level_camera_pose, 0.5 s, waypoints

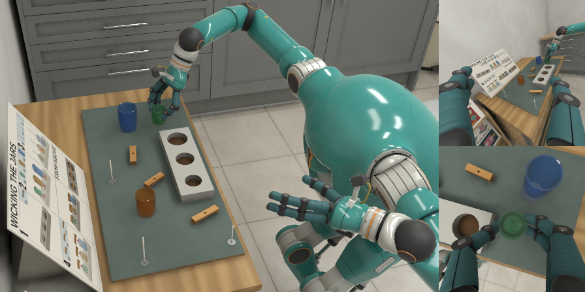R -137 966 1330, -38 89 -27, -58 0 81, 37, tips 0 -26 145, 12 28 147, -12 27 147. L 173 728 756, -82 7 56, 55 33 77, 126, tips 0 75 145, 12 -74 147, -12 -74 147. Camera 1040, 3 64 77, 100 -4 0
R466742583462589473442500581037t500500500i500500500m500500500 L543682439418507556555533577126t500500500i500500500m500500500

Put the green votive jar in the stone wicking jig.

R483735543470589465422499563022t500510497i500492498m500492498
